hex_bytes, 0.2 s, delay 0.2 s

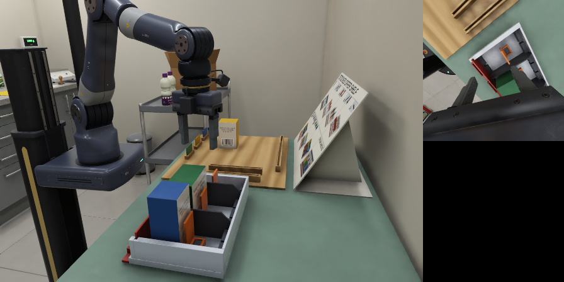R -38 233 693, 0 100 0, 84 0 -54, 72. Base. Camera 1254, -1 32 95, 100 3 0

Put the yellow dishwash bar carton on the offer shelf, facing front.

A5B6A18087F980BA1F50A800800800
